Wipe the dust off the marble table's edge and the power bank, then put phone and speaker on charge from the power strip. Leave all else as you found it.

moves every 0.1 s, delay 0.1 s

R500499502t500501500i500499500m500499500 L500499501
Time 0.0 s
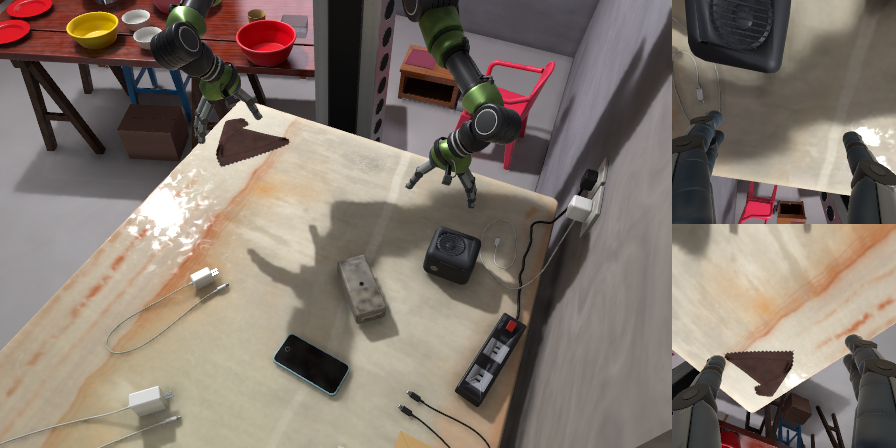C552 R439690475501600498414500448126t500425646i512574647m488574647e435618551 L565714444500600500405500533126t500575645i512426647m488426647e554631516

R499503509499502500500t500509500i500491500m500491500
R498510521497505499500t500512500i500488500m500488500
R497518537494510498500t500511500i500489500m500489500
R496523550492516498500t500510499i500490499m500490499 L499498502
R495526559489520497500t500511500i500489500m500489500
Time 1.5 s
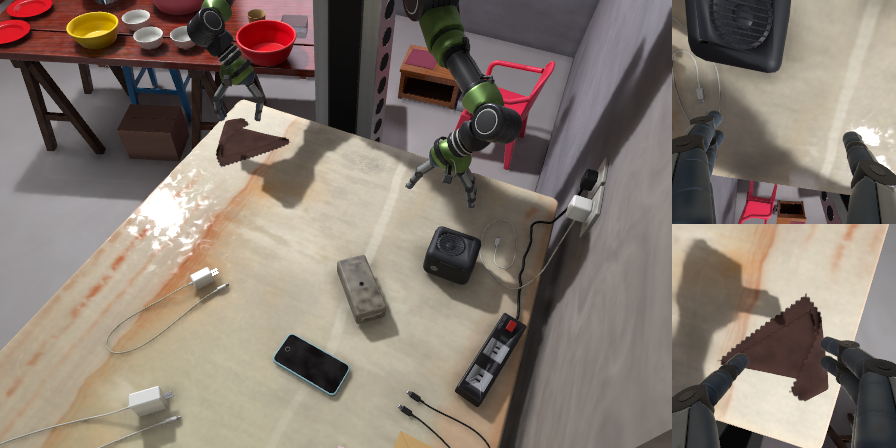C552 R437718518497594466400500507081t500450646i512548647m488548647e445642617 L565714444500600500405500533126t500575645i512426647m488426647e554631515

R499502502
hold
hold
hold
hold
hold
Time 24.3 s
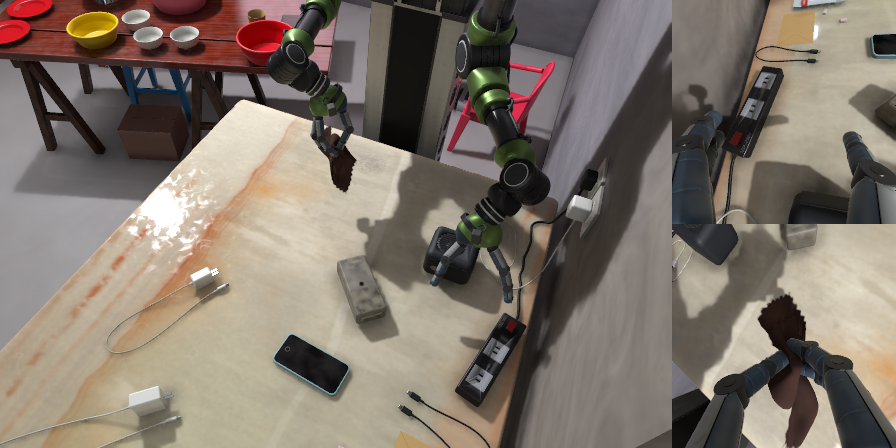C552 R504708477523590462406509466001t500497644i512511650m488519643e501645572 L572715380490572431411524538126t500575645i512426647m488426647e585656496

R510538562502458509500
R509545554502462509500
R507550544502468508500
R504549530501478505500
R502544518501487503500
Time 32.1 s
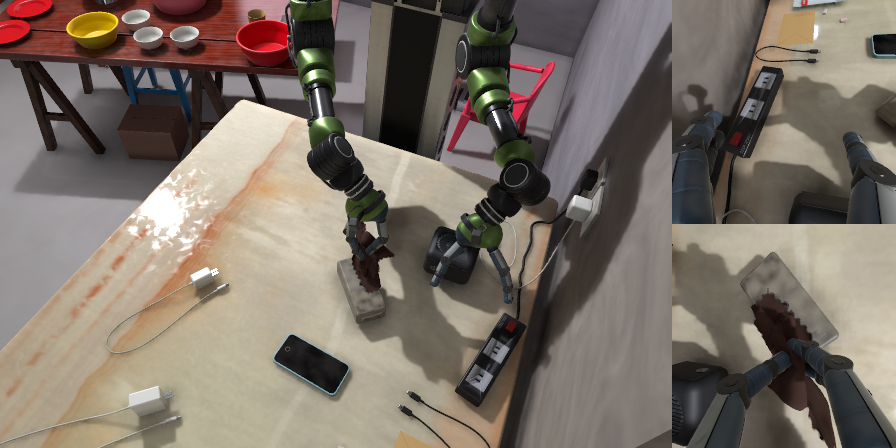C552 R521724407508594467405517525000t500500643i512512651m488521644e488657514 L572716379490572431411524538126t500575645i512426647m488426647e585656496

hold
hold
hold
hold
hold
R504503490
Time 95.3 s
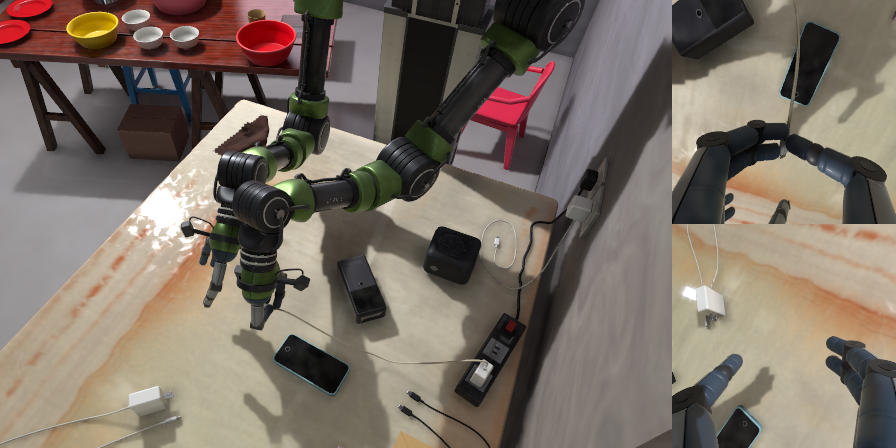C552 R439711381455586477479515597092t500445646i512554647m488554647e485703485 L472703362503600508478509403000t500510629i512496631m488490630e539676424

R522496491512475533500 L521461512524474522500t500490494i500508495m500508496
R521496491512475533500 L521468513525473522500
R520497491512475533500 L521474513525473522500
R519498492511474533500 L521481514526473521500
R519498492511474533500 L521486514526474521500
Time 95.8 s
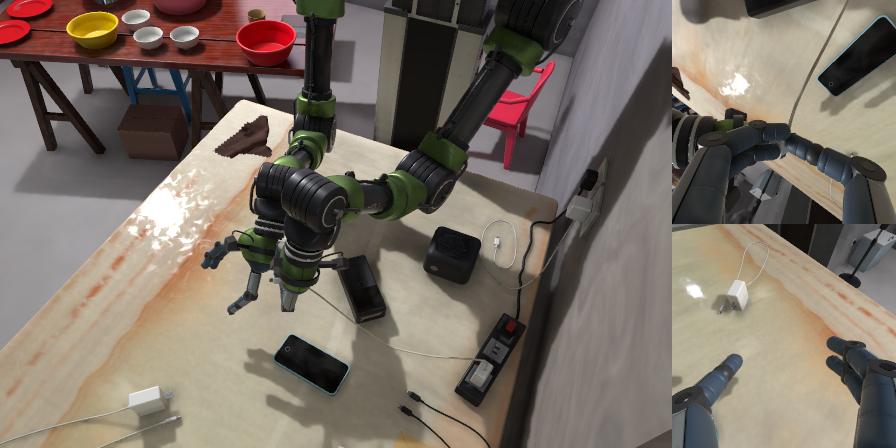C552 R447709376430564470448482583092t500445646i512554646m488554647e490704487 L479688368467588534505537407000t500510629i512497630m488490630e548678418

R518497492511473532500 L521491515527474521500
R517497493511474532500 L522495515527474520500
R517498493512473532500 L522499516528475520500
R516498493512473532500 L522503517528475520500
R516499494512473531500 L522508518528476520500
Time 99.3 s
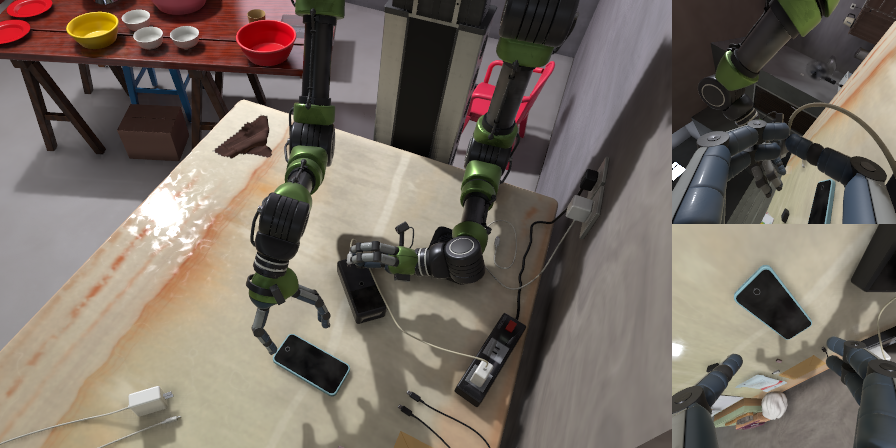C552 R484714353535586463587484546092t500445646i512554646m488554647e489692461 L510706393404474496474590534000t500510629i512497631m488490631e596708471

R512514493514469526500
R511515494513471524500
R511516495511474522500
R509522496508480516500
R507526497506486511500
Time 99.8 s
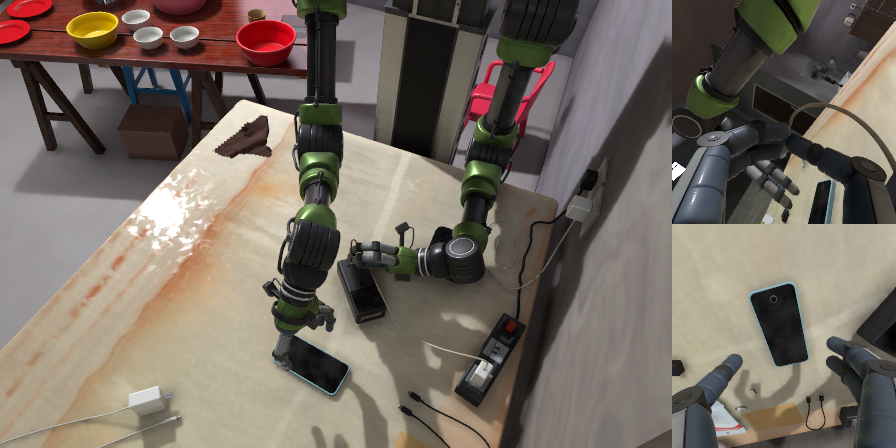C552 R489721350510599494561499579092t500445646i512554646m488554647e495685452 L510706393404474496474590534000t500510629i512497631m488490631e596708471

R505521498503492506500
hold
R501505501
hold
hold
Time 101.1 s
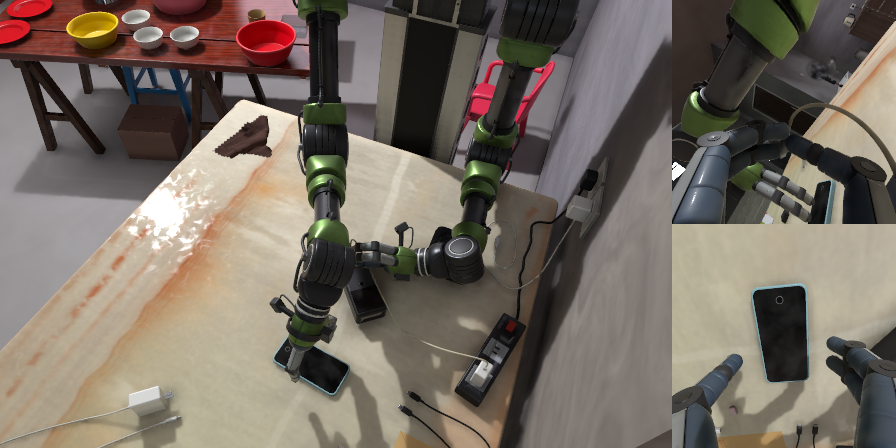C552 R490728349500600500551500586092t500445646i512554646m488554647e497684450 L509706393404474496474590534000t500510629i512497631m488490631e596708471

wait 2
R500511501
R500523501
R500529502
R500527502
R500522501
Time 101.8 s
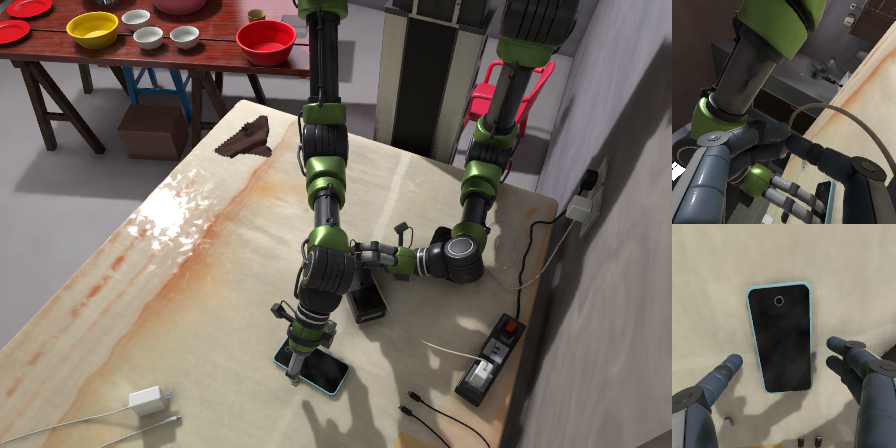C552 R490735349500600500551500586092t500445646i512554646m488554647e497684451 L509706393404474496474590534000t500510629i512497631m488490631e596708471

R500518501
R500512501
hold
hold
hold
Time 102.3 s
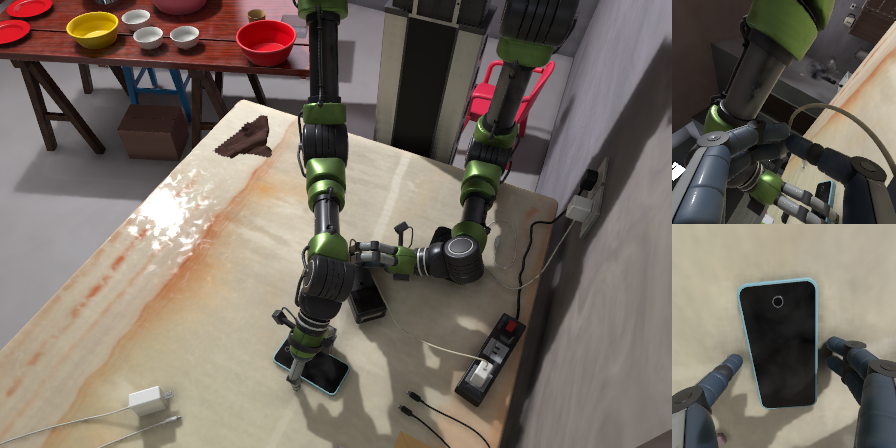C552 R490740349500600500551500586092t500445646i512554646m488554646e497685451 L509706393404474496474590534000t500510629i512497631m488490631e596708471

hold
Rt500508500i500491500m500491500
Rt500512500i500487500m500487500
hold
Rt500512500i500487501m500487501
Rt500501500i500498501m500498501
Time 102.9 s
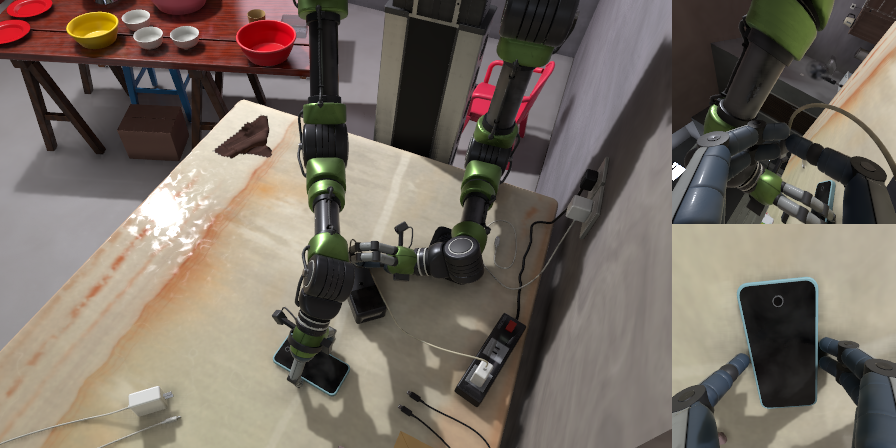C552 R490740349500600500551500586075t500454646i512545646m488545646e497684451 L509706393404474496474590534000t500510629i512497631m488490631e596708471

Rt500507499i500494500m500494500
Rt500513498i500489499m500489499
Rt500517498i500486499m500486499
R499498502i500485499
R499488502t500517498i500483499m500483499
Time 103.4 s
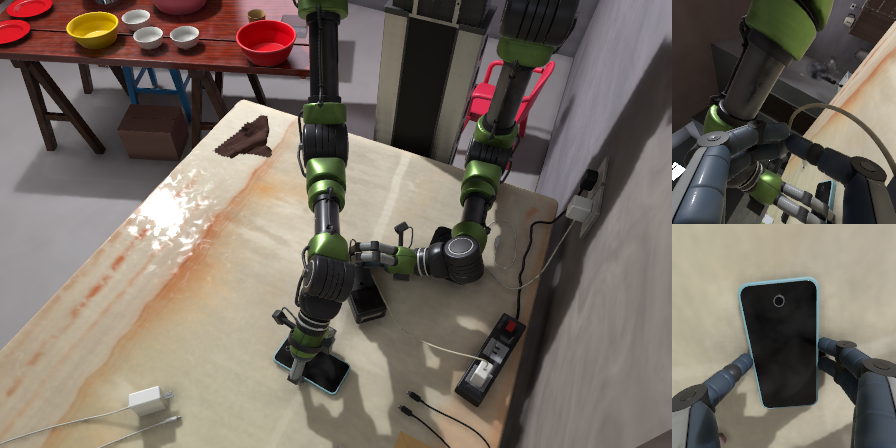C552 R490740349501600500551499586069t500458645i512544646m488544646e497684451 L509706393404474496474590534000t500510629i512497631m488490631e596708470

R498483502499504501500
R496481503499510501500
R495486506499517500500
R493491509500525500500
R491495510500530500500
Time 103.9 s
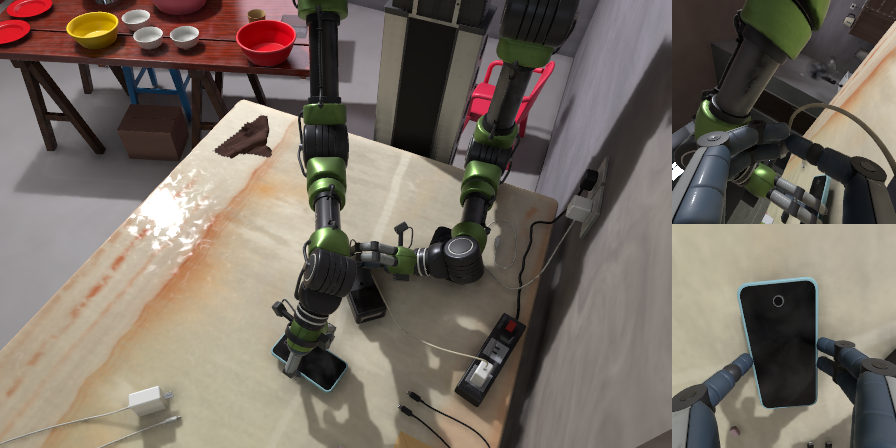C552 R489735351500600500560500580068t500457645i512543647m488543647e497685451 L509706393404474496474590534000t500510629i512497631m488490631e596708471

R490497511500533500500
R489498511500534500500
R489498511500535500500
R489498512500536500500
R489498512500536501500
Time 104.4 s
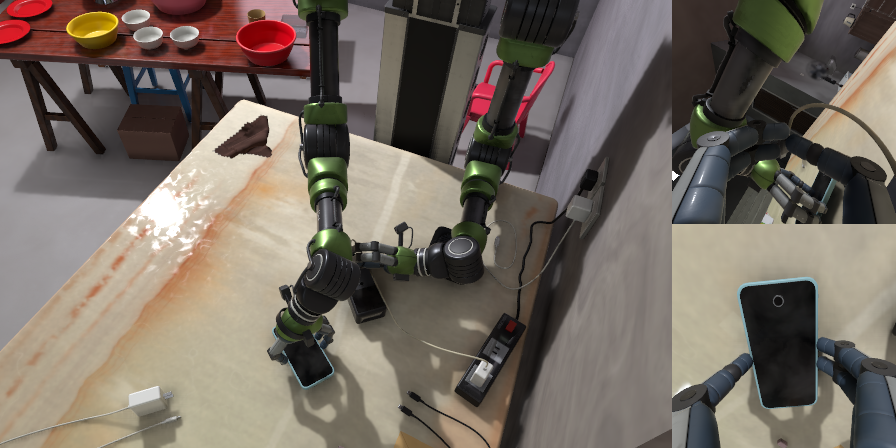C552 R485735355501600500589500545068t500457645i512543647m488543647e497683450 L509706393404474496474590534000t500510629i512497631m488490631e596708471

R489498511500535501500
R489498511500533500500
R490500510500528500500
R492501508500523500500
R495504506500516500500
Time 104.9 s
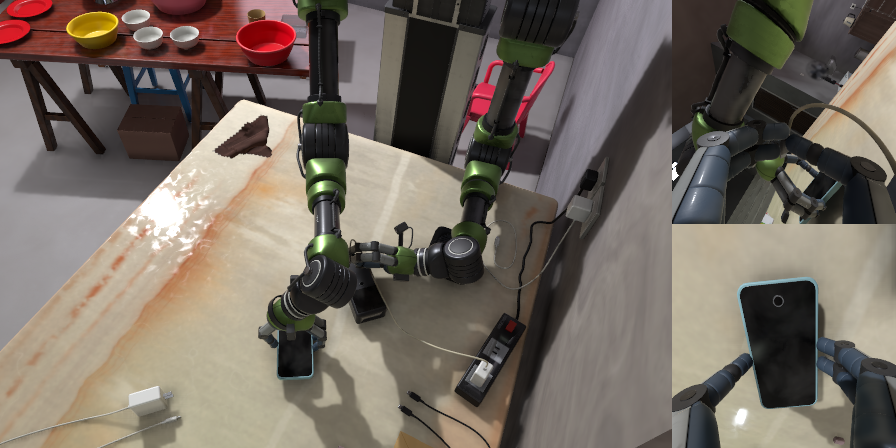C552 R481735358500600499600500502068t500457645i512543647m488543647e497680446 L509706393404474496474590534000t500510629i512497631m488490631e596708471

R497508504500510500500
R498512503
R499513502
R500512501
R500507501
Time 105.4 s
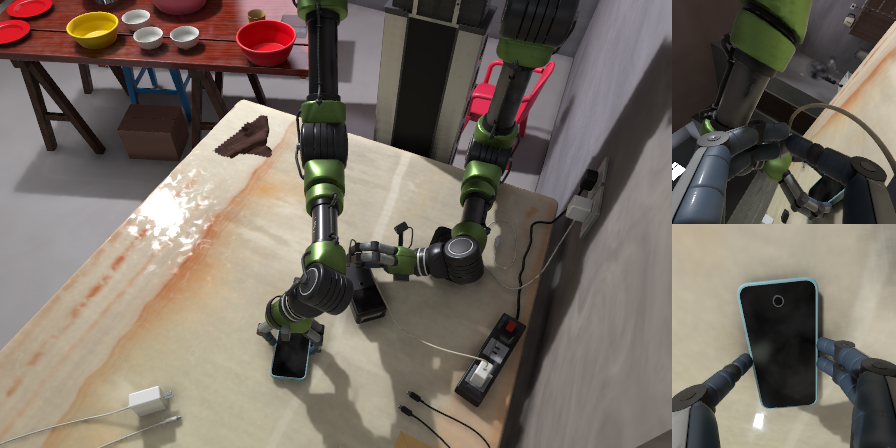C552 R480739359500600499600500491068t500457645i512543647m488543647e496679445 L509706393404474496474590534000t500510629i512497631m488490631e596708471

hold
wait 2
Rt500513499i500488499m500489499
Rt500504500i500496500m500496500
Rt500499500i500501500m500501500
Rt500498500i500502500m500502500
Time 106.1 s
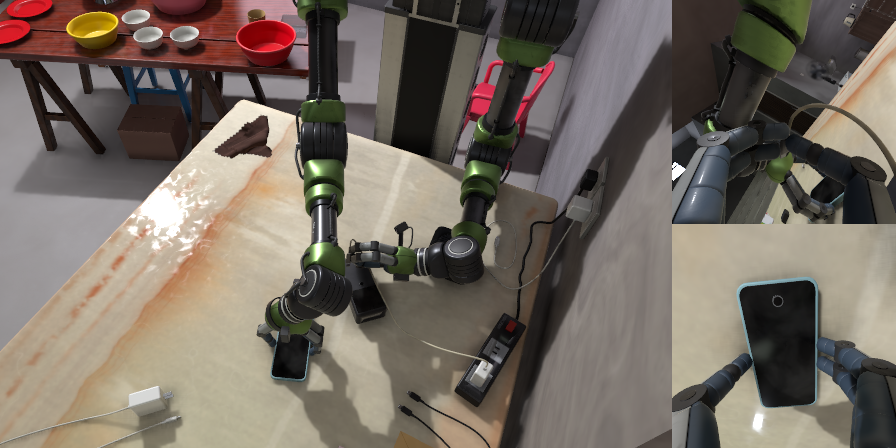C552 R480740359501600499600499491069t500457645i512543646m488543647e496678445 L509706393404474496474590534000t500510629i512497631m488490631e596708471

Rt500497500i500504500m500504500
Rt500497500i500505500m500505500
Rt500488500i500513500m500513500
Rt500488500i500515500m500515500
R501502502t500492500i500515500m500515499
Rt500498500i500511499m500510499
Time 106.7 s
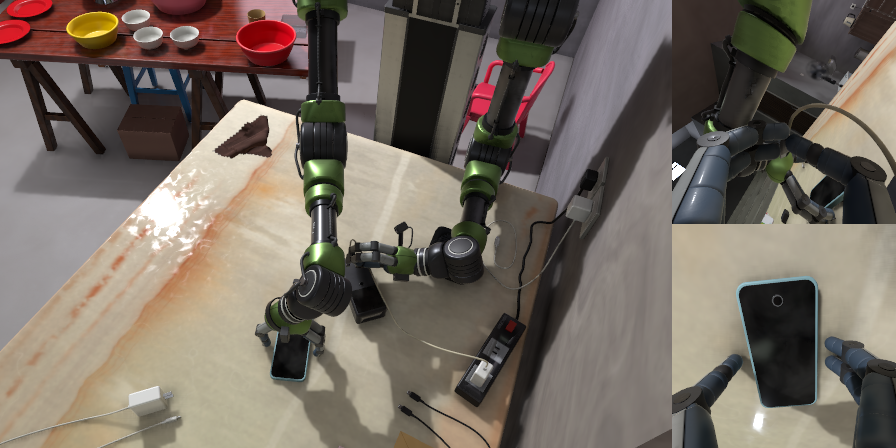C552 R480740359501600499600499490094t500444645i512554647m488556647e496678444 L509706393404474496474590534000t500510629i512497631m488490631e596708471

R501500502t500501500m500501499
R501489501t500503500i500500501m500498500
R500476500499502500500t500509501i500491501m500492501
R499468495496506497500t500515501i500484502m500488502
R498468490492512494500t500498500i500496500m500497501
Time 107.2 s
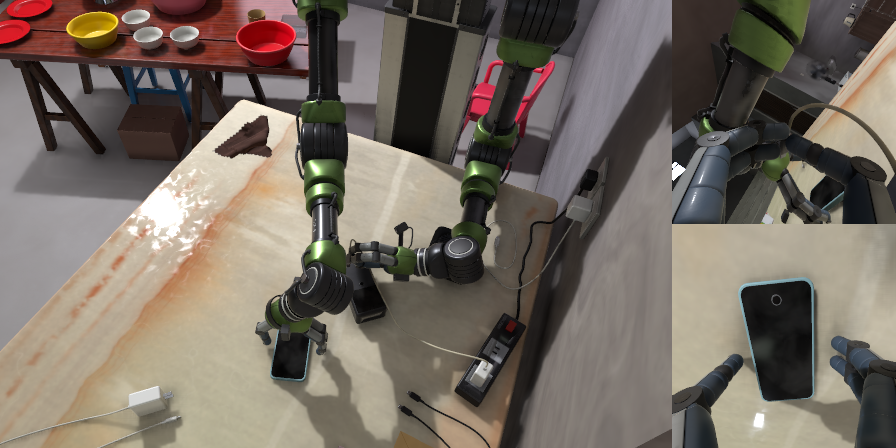C552 R480736359500600498599500489091t500448646i512556647m488557646e496679445 L509706393404474496474590534000t500510629i512497631m488490631e596708471

R498472482487519491500
R497477476482527488500m500503499
R496480471479534485500
R496483469478541482500
R496484470478545481500
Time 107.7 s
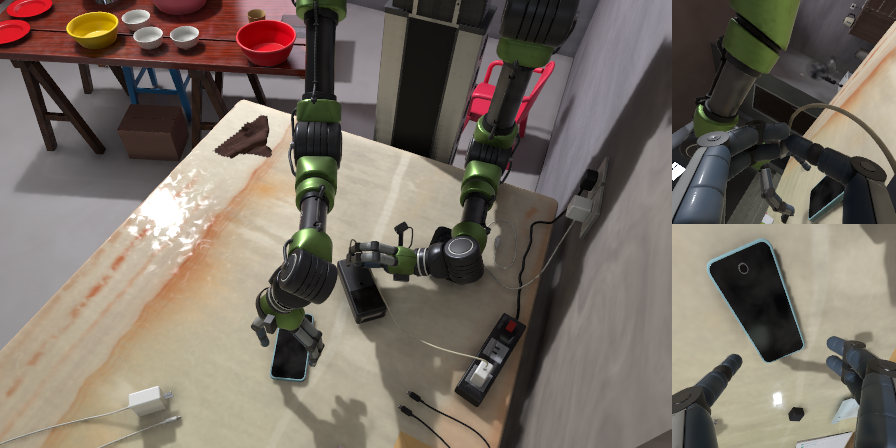C552 R479726350510597476590481461093t500444645i512554647m488554647e493677443 L509706393404474496474590534000t500510629i512497631m488490631e596708471

R497486472480548480500
R498488477482550480500
R498490481485551480500
R499492486488552480500
R499494490491553479500
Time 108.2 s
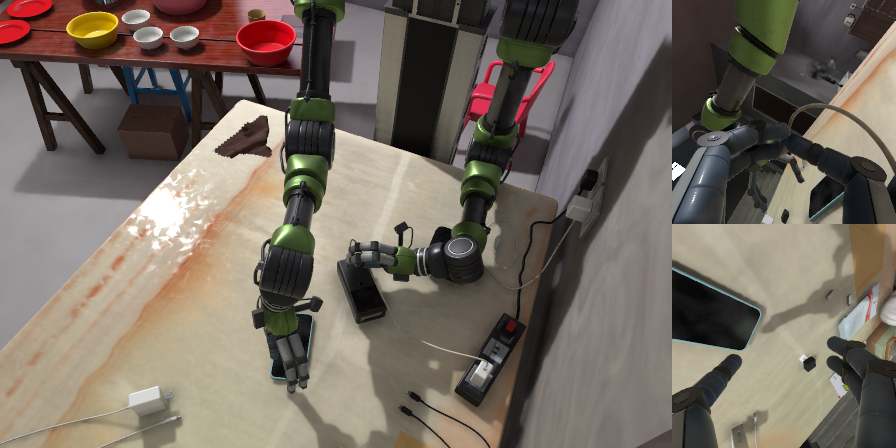C552 R479721339507583445540447425093t500444645i512555647m488555646e489675442 L509706393404474496474590534000t500510629i512497631m488490631e596708471

R500496495494554479500
R501498500498554479500
R501500505501553479500
R501501509504553478500
R501503513507552478500
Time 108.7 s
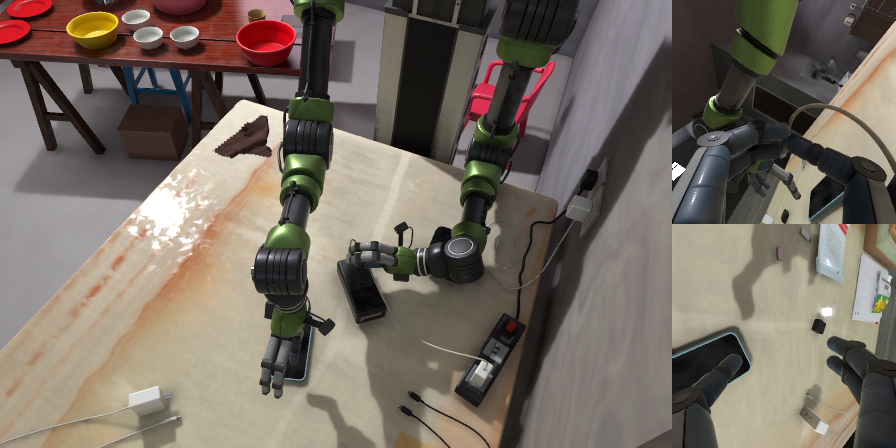C552 R478720337487581442467442426093t500444645i512555647m488555646e488675442 L509706393404474496474590534000t500510629i512497631m488490631e596708471

R502504517510552478500
R502506522513551477500
R502508526516550477500
R502509529518547477500
R502510531519543478500
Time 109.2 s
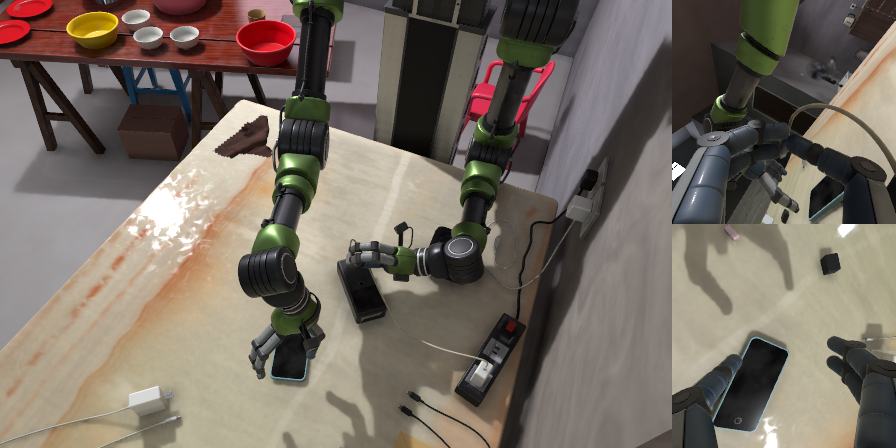C552 R479723344481593468412469464093t500444645i512555647m488555646e486674441 L509706393404474496474590534000t500510629i512497631m488490631e596708471

R501509529518536480500
R501508526517530483500
R501506521514522487500
R501505516510516491500
R501503510506509494500
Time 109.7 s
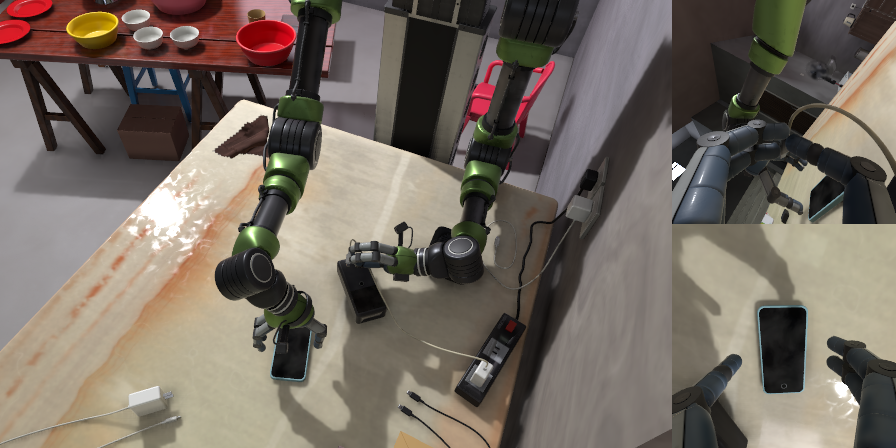C552 R480727355496600496400496503093t500444645i512555647m488555646e481675443 L509706393404474496474590534000t500510629i512497631m488490631e596708471

R500501506503505497500
hold
hold
hold
hold
R499512502
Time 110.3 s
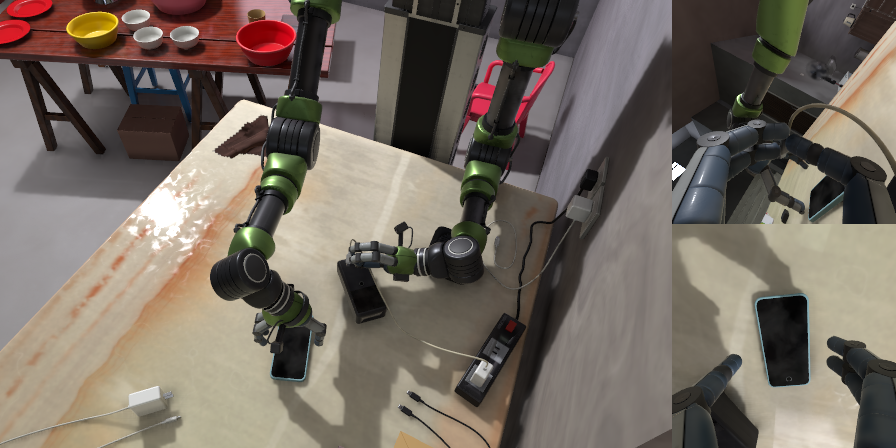C552 R480728357500600500400500510093t500444645i512555647m488555646e480675443 L509706393404474496474590534000t500510629i512497631m488490631e596708471

R498523502
R498529503
R498528502
R499523502
R500519502
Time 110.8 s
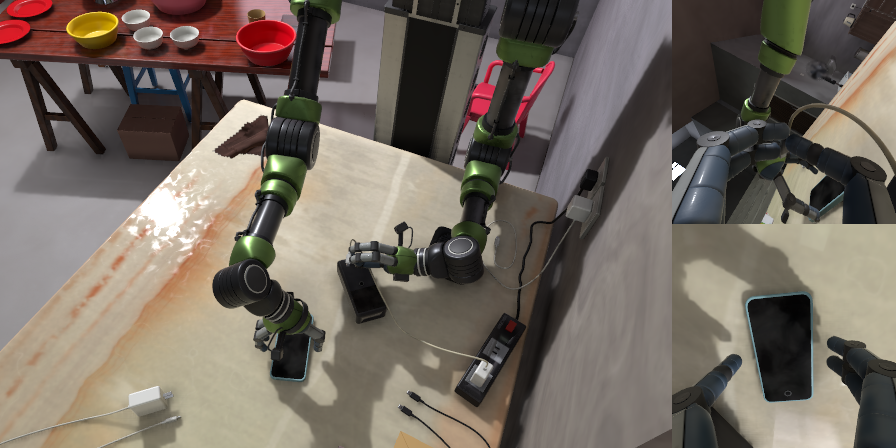C552 R480735357500600500400500510093t500444645i512555647m488555646e480676443 L509706393404474496474590534000t500510629i512497631m488490631e596708471

R500512502
hold
hold
hold
hold
Rt500509500i500491500m500491500
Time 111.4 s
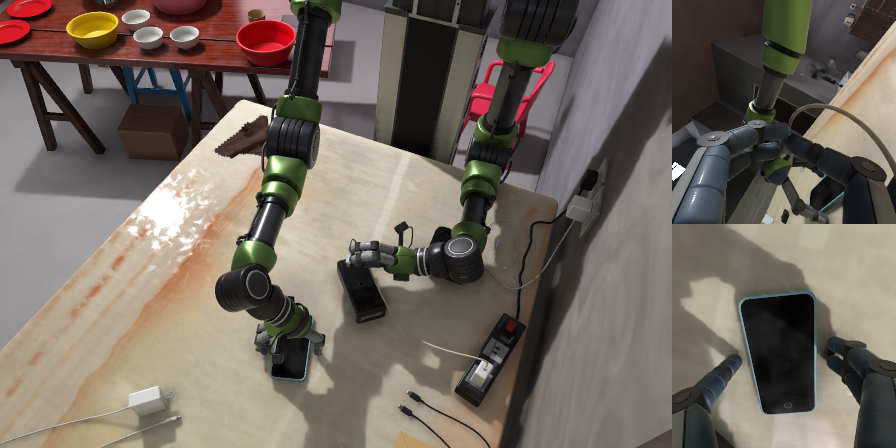C552 R479740357499600500400499510093t500444645i512555647m488555646e480675443 L509706393404474496474590534000t500510629i512497631m488490631e596708471

Rt500512500i500488500m500487500
Rt500512500i500488500m500487500
Rt500513500i500487500m500487500
R501502502t500501500i500499500m500499500
Rt500506500i500496500m500496500
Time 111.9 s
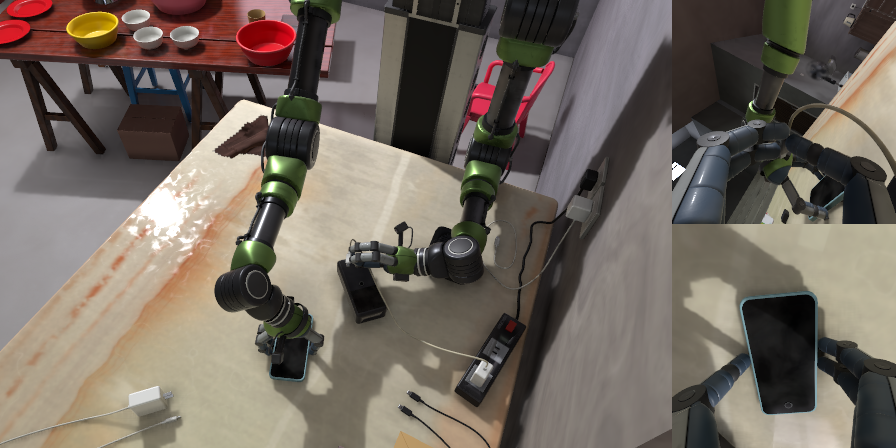C552 R479740357499600500400499510071t500455645i512544646m488543646e480675443 L509706393404474496474590534000t500510629i512497631m488490631e596708471

Rt500512499i500493500m500491500
Rt500517498i500489499m500487499
R501495502500500499500t500516498 L495499501500502500500
R501483502500500498500t500517498i500485499m500483499 L485498501499504500500
R501469503501502494500t500517498 L475496501499507500500
R501459503502504488500i500485499 L468495501498509500500
R502458505504507481500 L466494501498510500500
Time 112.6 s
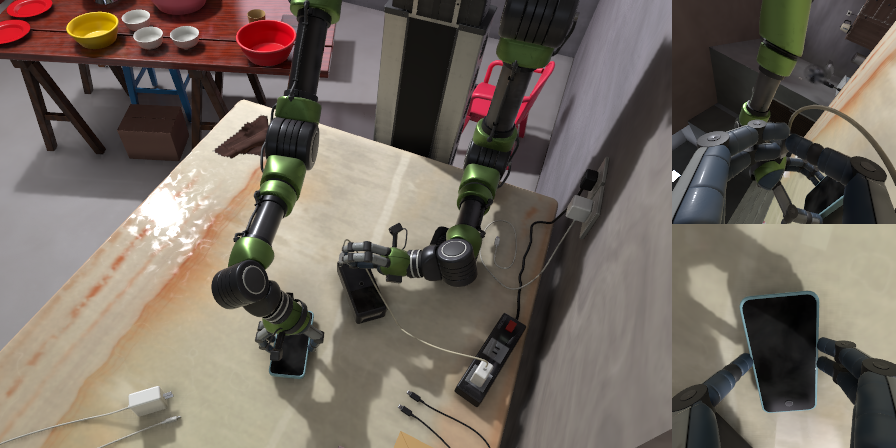C552 R480735357503600500401503511068t500457645i512543646m488543647e480676444 L504706393404474500476590535000t500510629i512497631m488490631e595708468

R502461505505508477500 L468495501498509500500
R503466506506509474500 L475496501498507500500
R503469507506510473500 L484498500
R503470507505510473500
R504471507505509474500 L498499501
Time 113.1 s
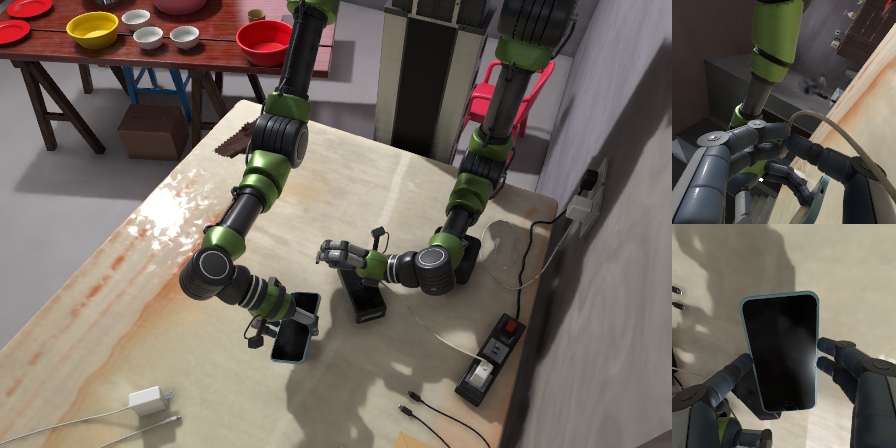C552 R482721359534594504408533523068t500457645i512543646m488543647e473674444 L494704393404474511479591535000t500510629i512497631m488490631e591707458

R504473507504508477500
R504475506504506482500
R503480505503505487500
R502487503
hold
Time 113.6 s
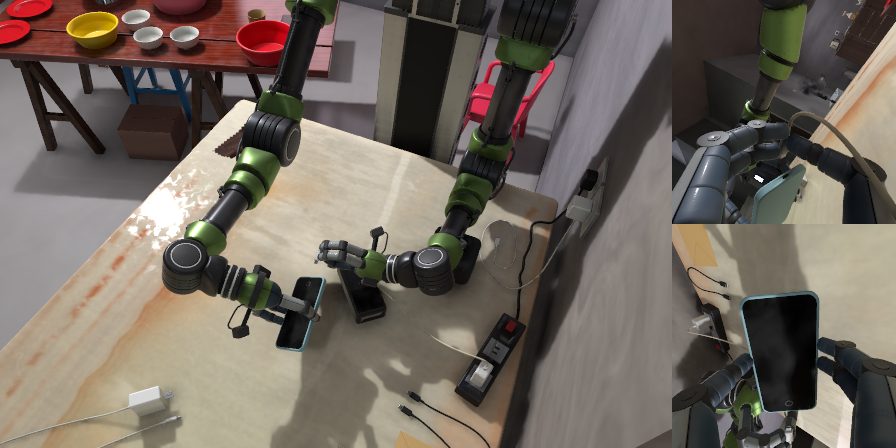C552 R484711361558581504423554534068t500457645i512543646m488543647e469674446 L493704393404474511479591535000t500510629i512497631m488490631e590707458

hold
hold
hold
hold
hold
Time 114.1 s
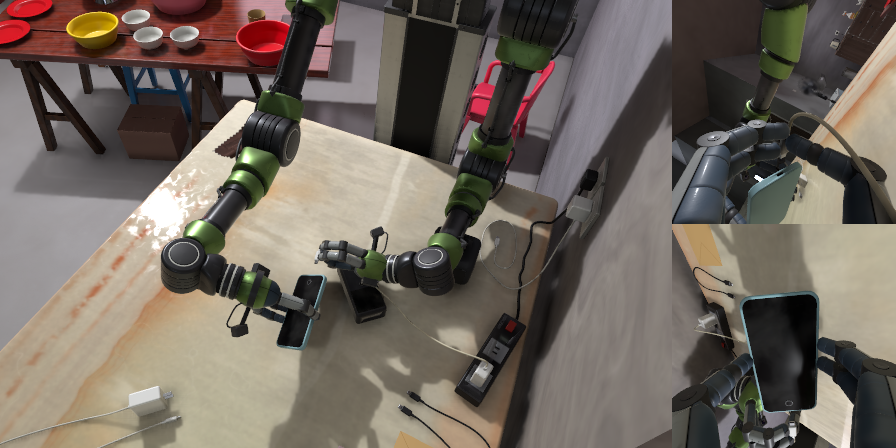C552 R484710361560580504424555534068t500458645i512543646m488543647e469675446 L493704393404474511479591535000t500510629i512497631m488490631e590707458

hold
hold
R501498501
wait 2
L500501496499501500500
L500503490497502499500
L499504487496502499500
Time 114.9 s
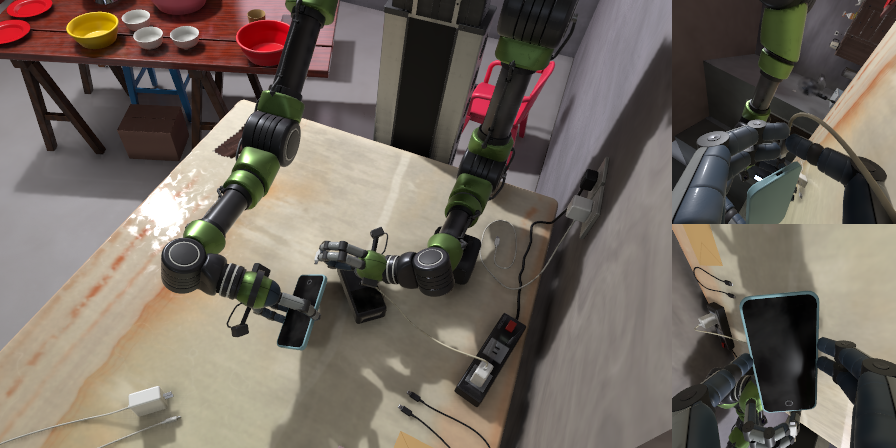C552 R484710361560580504424555534068t500458645i512543646m488543647e469675446 L493704393404474511479591535000t500510629i512497631m488490631e590707457

L499504487496501499500
L499504490
L499502493
L499501495
L499500496499499500500
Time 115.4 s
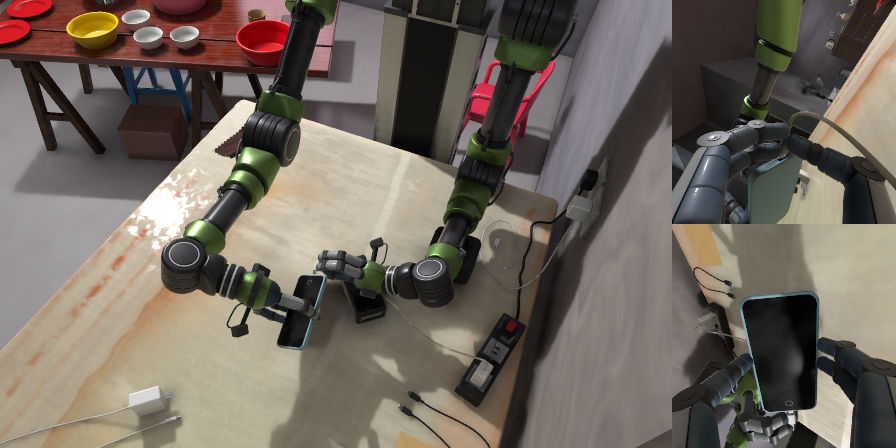C552 R484710361560580504424555534068t500458645i512543646m488543647e469675446 L493706388404475514480593531000t500510629i512497631m488490631e588706453

L499500496
L499501496498498500500
L498501497498498500500
L498500498498498500500
L499500499499498500500
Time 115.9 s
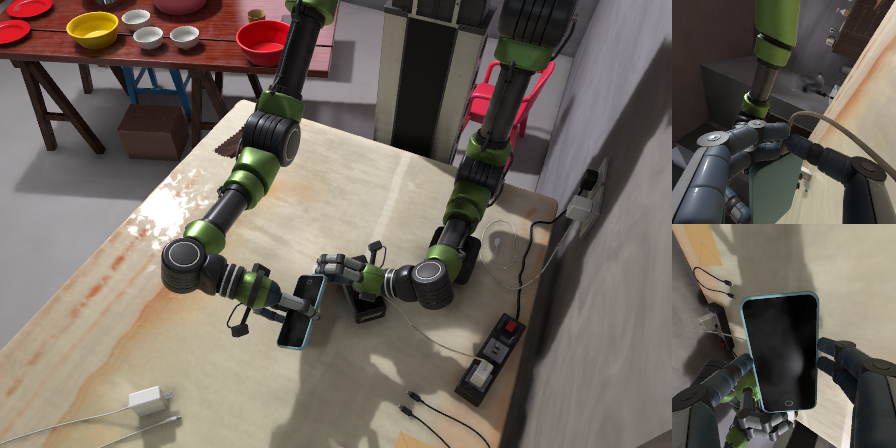C552 R484710361560580504424555534068t500458645i512543646m488543647e469675446 L492707386404475513480594529000t500510629i512497631m488490631e588706452

hold
R501499502 Lt500494496i500504497
Lt500493496i500505497m500505497
Lt500492495i500506496m500506496
Lt500491494i500507496m500507496
Lt500490494m500508496
hold
Li500507496
Lt500496496i500500497m500503497
Lt500507499i500488500m500493499
Lt500515500i500483500m500487500
